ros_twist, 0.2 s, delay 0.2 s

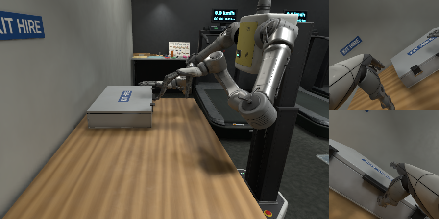R 614 -159 86, 58 0 -81, 81 -1 58, 104, tips 15 27 135, 29 155 104, 5 166 110, -19 156 105. L 501 155 212, 41 0 -91, -91 0 -41, 104, tips 9 10 133, 24 -110 136, 6 -113 136, -12 -113 132. Base. Camera 617 1154 479, -6 -94 -34, -100 6 2

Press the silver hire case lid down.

right_twist: {linear: {x: 0.002, y: 0.000, z: 0.014}, angular: {x: 0.00, y: 0.00, z: 0.00}}
right_gripper: {position: 0.104}
right_thumb: {thumb_x: 0.000, thumb_y: 0.000, thumb_z: 0.000}
right_index: {index_x: 0.000, index_y: 0.000, index_z: 0.000}
right_middle: {middle_x: 0.000, middle_y: 0.000, middle_z: 0.000}
right_ring: {ring_x: 0.000, ring_y: 0.000, ring_z: 0.000}
left_twist: {linear: {x: 0.000, y: 0.000, z: 0.000}, angular: {x: 0.00, y: 0.00, z: 0.00}}
left_gripper: {position: 0.104}
left_thumb: {thumb_x: 0.000, thumb_y: 0.000, thumb_z: 0.000}
left_index: {index_x: 0.000, index_y: 0.000, index_z: 0.000}
left_middle: {middle_x: 0.000, middle_y: 0.000, middle_z: 0.000}
left_ring: {ring_x: 0.000, ring_y: 0.000, ring_z: 0.000}
cmd_vel: {linear: {x: 0.000, y: 0.000}, angular: {z: 0.00}}
